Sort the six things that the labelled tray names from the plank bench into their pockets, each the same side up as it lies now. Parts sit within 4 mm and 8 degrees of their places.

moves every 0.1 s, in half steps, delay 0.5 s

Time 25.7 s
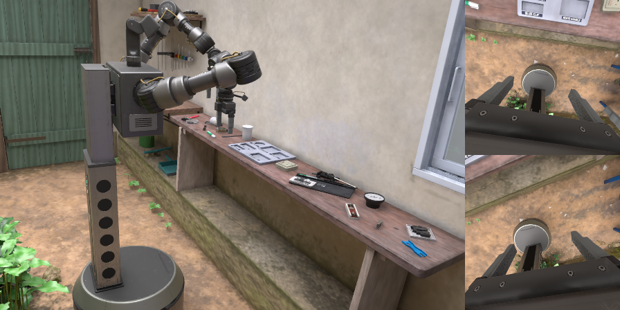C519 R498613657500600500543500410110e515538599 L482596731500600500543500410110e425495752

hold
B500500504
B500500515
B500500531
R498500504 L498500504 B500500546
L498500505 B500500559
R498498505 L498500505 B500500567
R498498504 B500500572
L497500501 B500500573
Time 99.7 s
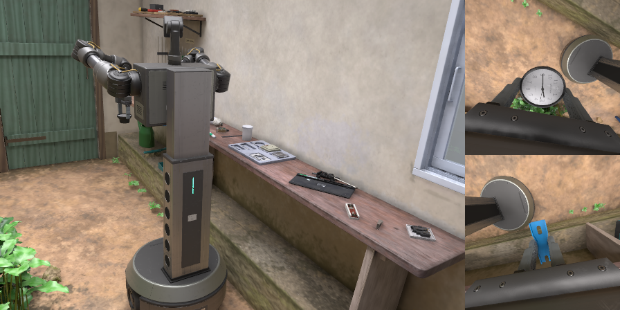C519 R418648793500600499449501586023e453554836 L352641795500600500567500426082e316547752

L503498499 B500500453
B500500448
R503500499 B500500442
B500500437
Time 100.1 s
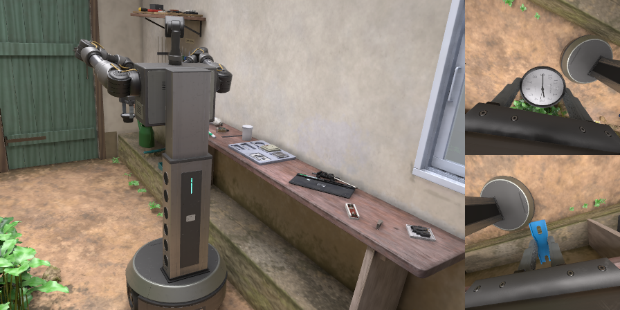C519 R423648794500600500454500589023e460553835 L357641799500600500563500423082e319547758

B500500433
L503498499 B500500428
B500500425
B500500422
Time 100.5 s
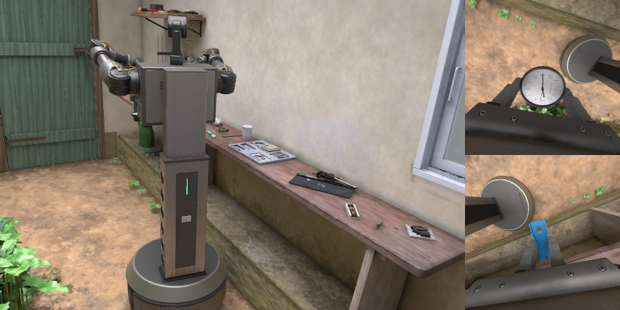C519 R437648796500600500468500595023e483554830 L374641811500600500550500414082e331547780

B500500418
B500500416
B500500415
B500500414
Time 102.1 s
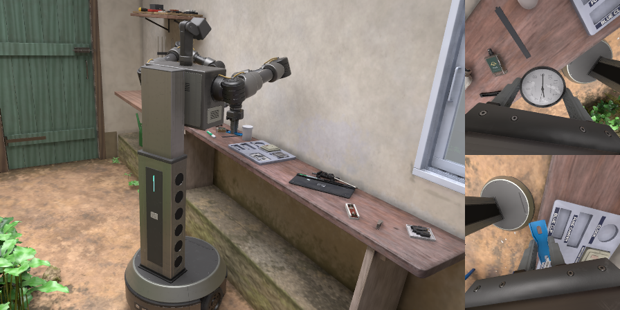C519 R514648763499600500556501583023e568554750 L488641823500600500462500408082e433547838

B500500450
B500500456
L499500502 B500500462
B500500469
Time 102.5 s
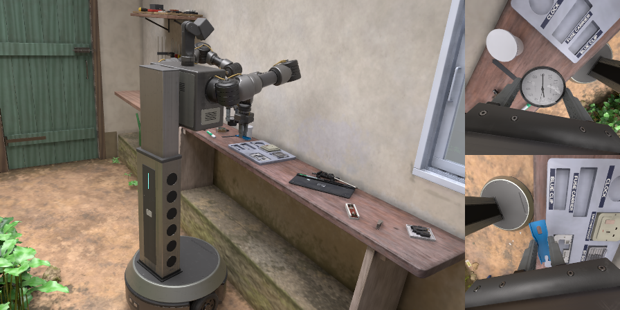C519 R526648745499600500574500568023e576554717 L515641809500600500441500419082e468547836

R499500502 L497500501 B500500476
B500500482
L497498503 B500500489
hold
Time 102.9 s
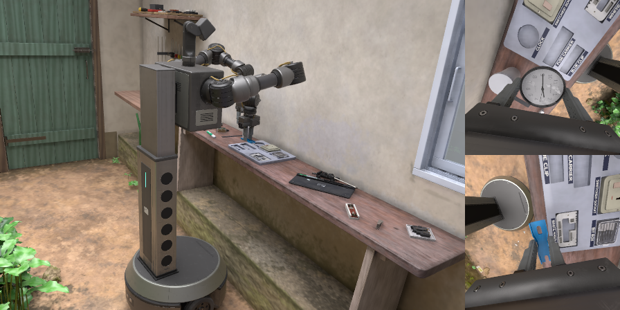C519 R531648734499600500582500558023e576554703 L528640799500600500432500427082e482547832

hold
R498500504 L498500504 B500500500
R496504518 L491500516
R490510537 L481498531
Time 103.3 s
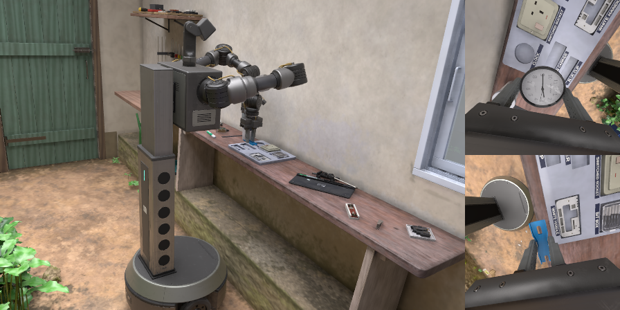C519 R533648727499600500586500551023e576554691 L535641792500600500426500433082e492547829

R484516565 L468498556
R477522589 L456500577
R474526600500498500500 L449500589
R474528605 L448500590e427496555
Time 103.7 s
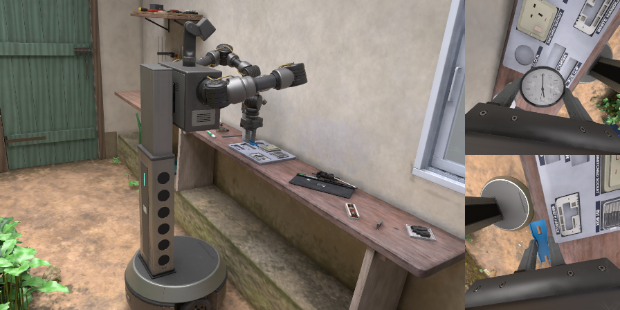C519 R533648727500600500586500550023e575554692 L535641792500600500425500433082e492547830

R475528603 L448498590e425494549
R476530601 L449498589e424498547
R475532598501498498500 L449498587e426502541
R477536595 L450500585
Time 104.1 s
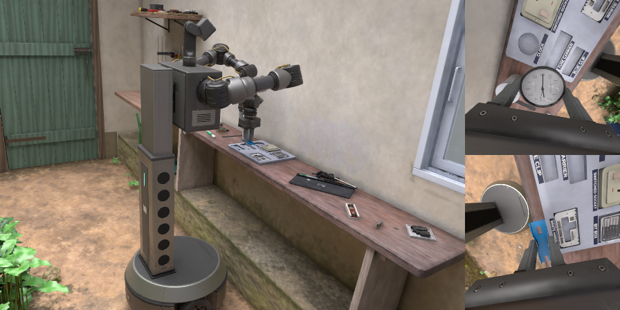C519 R530651738499600500586501550023e571557702 L529640802500600500425500433082e484547837

R481540575 L459500571
R489540552 L466498555
R497536525 L479498537
R501526507 L488498521
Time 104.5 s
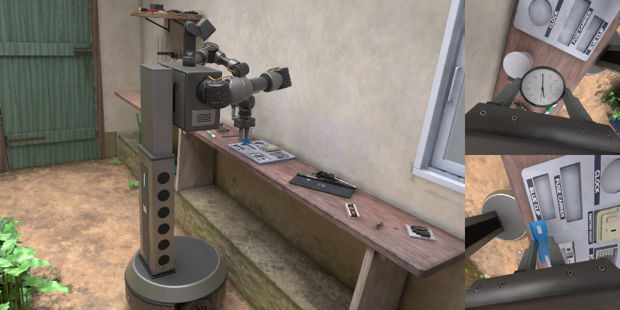C519 R524658762499600499586501551023e558564722 L517640823500600500425500433082e465547850

L496498509
R499504497
hold
hold
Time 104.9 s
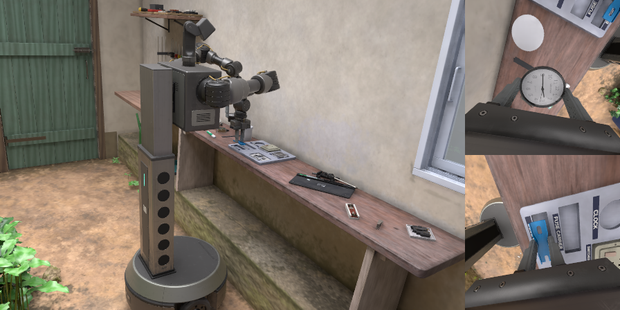C519 R520666776500600499586501552023e549571730 L509641837500600500425500433082e454549854

hold
hold
hold
hold
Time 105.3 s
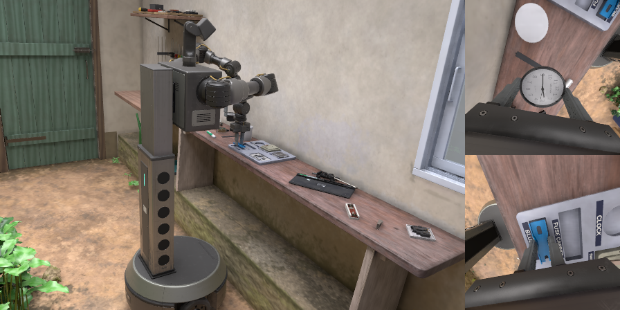C519 R520668777500600500586500552023e549572730 L508640839500600500425500433082e453549855

L499498497
hold
L501498498
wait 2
R500502500e499496502
R503506499e499494502
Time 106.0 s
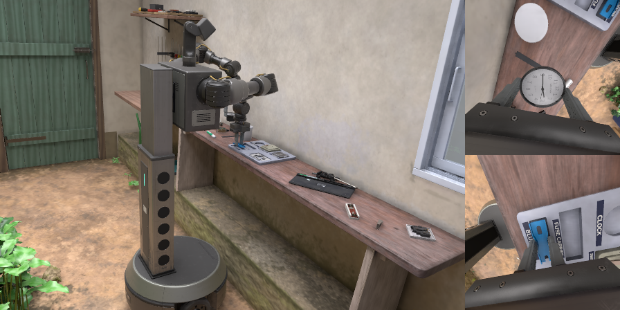C519 R520668777500600499586500552023e549572730 L508640839500600500426500433082e453549855

R503508499e497500501
R500508500
R500508500
R500508500
R500506500
hold
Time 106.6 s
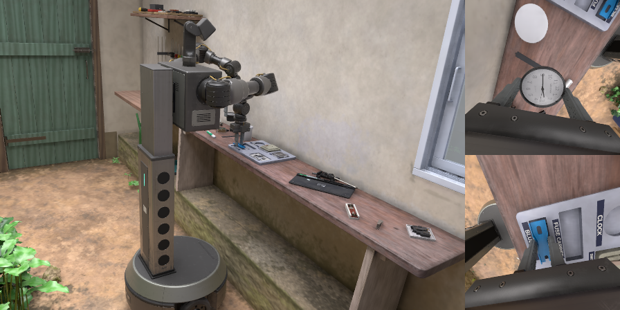C519 R521669776500600499586500552023e548572730 L508640839500600500425500433082e454549854

hold
hold
R498500499500500500510
R498500499500500500509
